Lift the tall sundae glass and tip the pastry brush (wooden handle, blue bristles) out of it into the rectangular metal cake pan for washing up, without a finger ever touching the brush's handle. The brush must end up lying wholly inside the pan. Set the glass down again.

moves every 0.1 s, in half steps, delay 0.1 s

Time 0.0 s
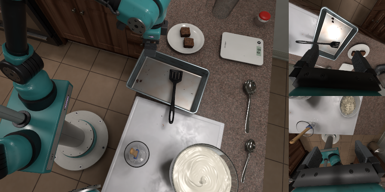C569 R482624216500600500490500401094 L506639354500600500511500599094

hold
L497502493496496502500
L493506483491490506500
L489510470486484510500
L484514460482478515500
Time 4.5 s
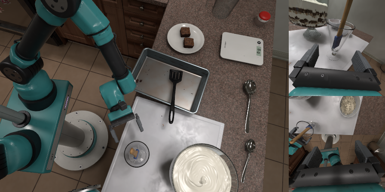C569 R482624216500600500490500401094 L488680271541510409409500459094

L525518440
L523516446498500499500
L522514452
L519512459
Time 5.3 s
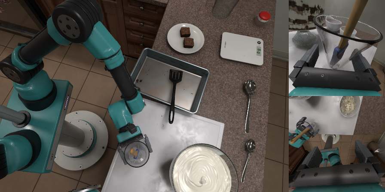C569 R482624216500600500490500401094 L495685254541509409409500459094

hold
hold
L500500500500500500460
L500500500500500500460
L500500500500500500460
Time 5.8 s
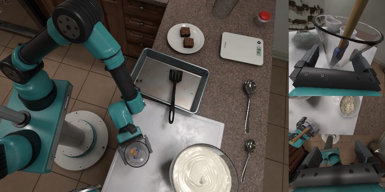C569 R482624216500600500490500401094 L495685254541509409409500459083

L500500500500500500460
L500500500500500500460
L500500500500500500460
L500500500500500500490
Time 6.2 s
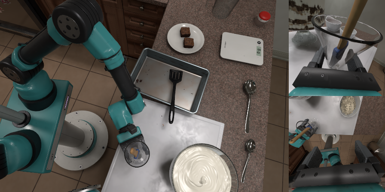C569 R482624216500600500490500401094 L495685254541509409409500459061

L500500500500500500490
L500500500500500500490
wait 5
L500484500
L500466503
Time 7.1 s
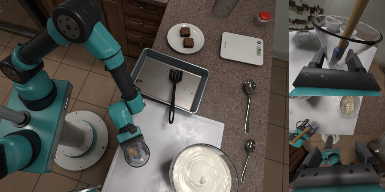C569 R482624216500600500490500401094 L495685254541509409409500459061

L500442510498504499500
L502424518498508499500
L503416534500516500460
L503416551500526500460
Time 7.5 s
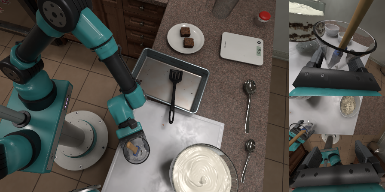C569 R482624216500600500490500401094 L495669258534509406406500466069

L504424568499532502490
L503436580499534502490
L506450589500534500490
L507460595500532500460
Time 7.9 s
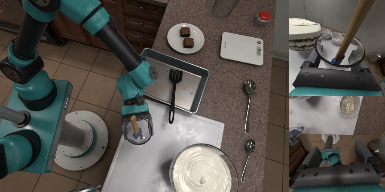C569 R482624216500600500490500401094 L495656273514508401401500486078

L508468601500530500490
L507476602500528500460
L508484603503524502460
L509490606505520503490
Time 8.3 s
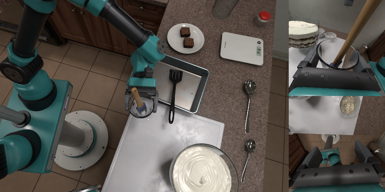C569 R482624216500600500490500401094 L497650295492509401400500508085

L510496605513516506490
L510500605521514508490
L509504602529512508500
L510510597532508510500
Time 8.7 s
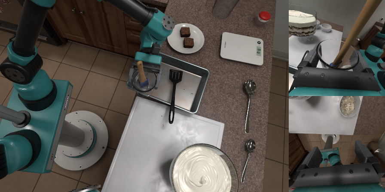C569 R482624216500600500490500401094 L499649319480521404402493519085

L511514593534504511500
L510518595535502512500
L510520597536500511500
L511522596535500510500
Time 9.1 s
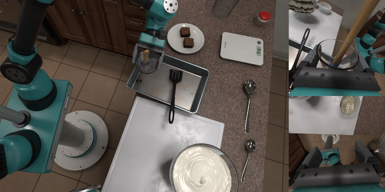C569 R482624216500600500490500401094 L501653342474546415404478517085

L510526595535502510500
L511530593536502511500
L510532590536500511500
L508534586534500511500
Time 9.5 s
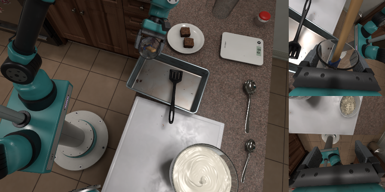C569 R482624216500600500490500401094 L503659363470564430406467509085

L505530569528500509500
L505524552523500506500
L502514528512502504500
hold
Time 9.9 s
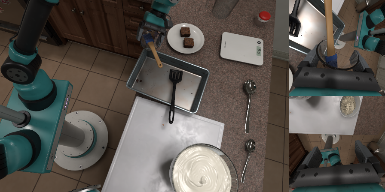C569 R482624216500600500490500401094 L504664374467573440408461503085

L500500500502500501500
hold
hold
hold
